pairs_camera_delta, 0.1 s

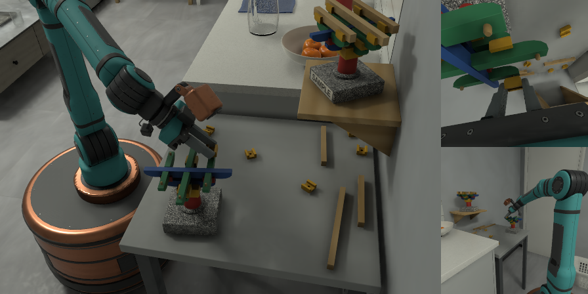R -26 2 982, 75 56 35, 12 -64 76, 27. Base. Camera 805, -7 -77 -64

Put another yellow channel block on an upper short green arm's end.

position x=+1 y=+4 z=+3 grip=-27
